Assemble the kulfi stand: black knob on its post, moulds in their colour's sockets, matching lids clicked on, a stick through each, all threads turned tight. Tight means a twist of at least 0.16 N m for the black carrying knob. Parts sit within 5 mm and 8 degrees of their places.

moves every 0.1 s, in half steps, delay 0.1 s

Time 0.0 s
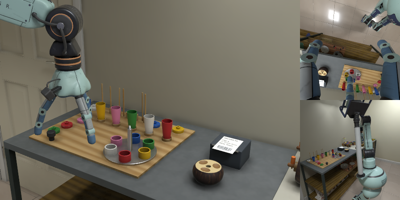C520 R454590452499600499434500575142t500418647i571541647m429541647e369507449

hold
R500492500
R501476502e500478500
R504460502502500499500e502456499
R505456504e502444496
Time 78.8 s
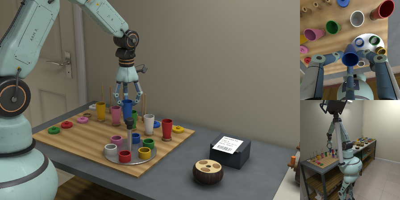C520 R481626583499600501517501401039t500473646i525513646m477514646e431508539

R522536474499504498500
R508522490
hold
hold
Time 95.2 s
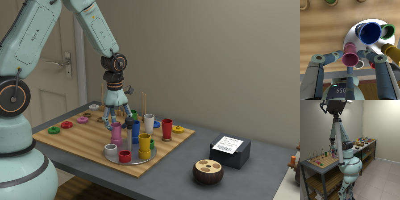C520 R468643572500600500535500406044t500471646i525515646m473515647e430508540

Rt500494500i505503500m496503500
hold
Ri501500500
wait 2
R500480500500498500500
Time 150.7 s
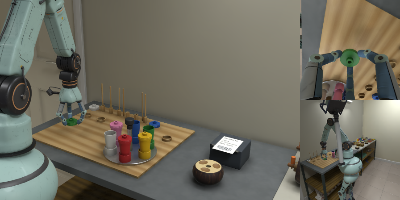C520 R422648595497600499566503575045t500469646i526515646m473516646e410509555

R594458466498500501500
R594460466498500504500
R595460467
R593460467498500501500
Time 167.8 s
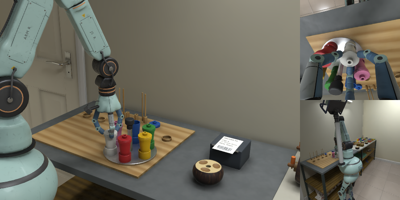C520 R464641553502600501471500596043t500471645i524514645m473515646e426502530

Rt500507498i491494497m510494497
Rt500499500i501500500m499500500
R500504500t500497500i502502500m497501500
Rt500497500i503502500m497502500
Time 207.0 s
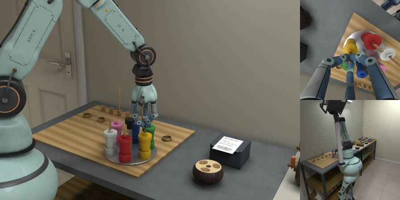C520 R496631547502600501418501558003t500490646i508505646m492505647e436506526

Rt500499500i501501500m499501500
Rt500497500i503502500m497502500
Rt500495500i504503500m496503500
Rt500492500i507504500m492504500
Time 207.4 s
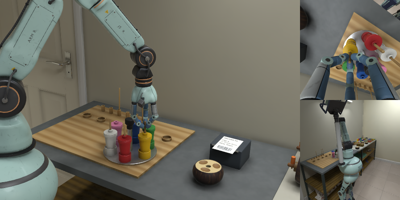C520 R496631547502600501418501558009t500487646i511506646m490506646e437506526

Rt500494500m494503500
hold
hold
hold
hold
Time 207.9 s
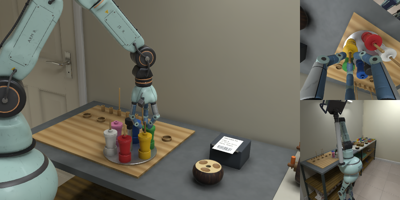C520 R496631547502600501418501558022t500481646i516510646m484509647e437506526

R500478500
R499454506
R489446531500504500500
R481452562500506500500
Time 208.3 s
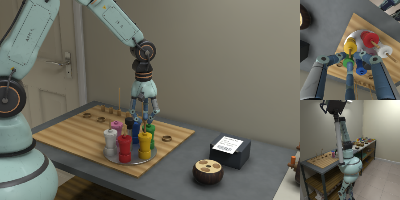C520 R495623550502600501419502559022t500481646i516510646m484509647e432503525

R474470586499506503500
R471484599499506503500
R470496602501506502500
R469500600503506501500
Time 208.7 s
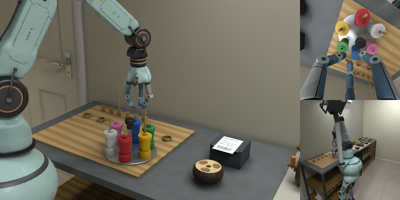C520 R490619570502600500422502562022t500481646i516510646m484509647e429504532

R468502601501508502500
R468504601501508502500
R469506600501506502500
R471504599503506501500
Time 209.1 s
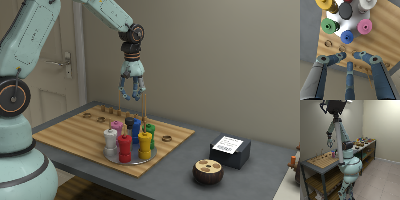C520 R483619593501600499425501567022t500481646i516510646m484509647e429509542

R469502600503506501500
R469504603501506502500
R469504600501506502500
R470504602501508502500
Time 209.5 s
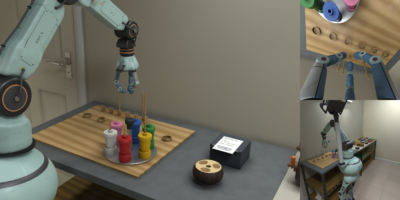C520 R476620615501600499429501570022t500481646i516510646m484509647e430516554

R469504600501508502500
R468506601503506501500
R469508600503506501500
R471508595501506502500
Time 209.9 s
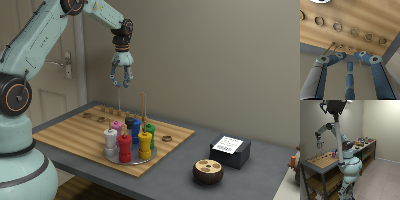C520 R470621638500600500433500574022t500481646i516510646m484509647e429526567

R476512577
R483514551502504499500
R490508525
hold
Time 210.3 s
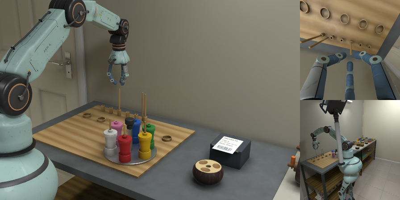C520 R466624650500600500435501576022t500481646i516510646m484509647e429536575

hold
hold
R500518500
R500536500
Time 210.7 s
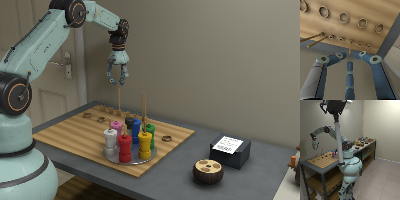C520 R466625650501600500435500576022t500481646i516510646m484509647e429536575

R500542500
R501536502t500505500i496498500m504498500
R500526500
R500518500t500505500i496497500m504498500
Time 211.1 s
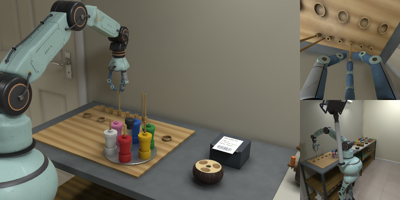C520 R466633650500600500435500576016t500485646i514508647m486508647e430539576

R500510500t500505500i496497500m504497500
R500504500t500505500i496497500m504497500
Rt500505500i496498500m505497500
Rt500505500i495498500m505498500
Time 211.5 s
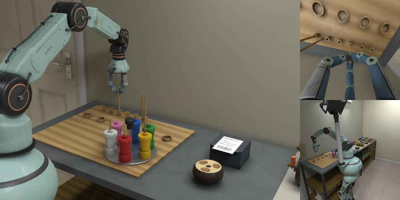C520 R466634650500600500435500576005t500490647i510505647m490505647e430539577

Rt500503500i497499500m501500500
Rt500502498i496497497m505497497
R500498500t500503497i494496495m507496495
R500478500i495496496
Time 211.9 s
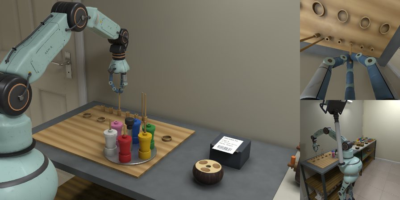C520 R466634650500600500435500576003t500491647i509505647m491505647e430539577

R500456496i495498497m506497497
R501442471500502500500m505498497
R503438446
R503446422499504503500
